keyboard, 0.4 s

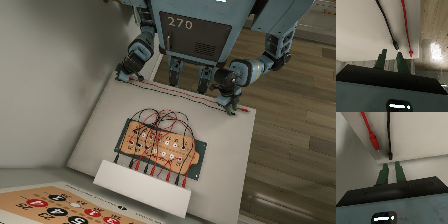R -320 792 493, -66 74 12, -17 1 -99, 19. L 288 789 275, 35 83 -43, 78 -1 62, 29. Base. Camera 836, -4 94 33, 100 5 0

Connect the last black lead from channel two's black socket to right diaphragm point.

R> a1 f10 s1 L> d5 f11 i1 j1
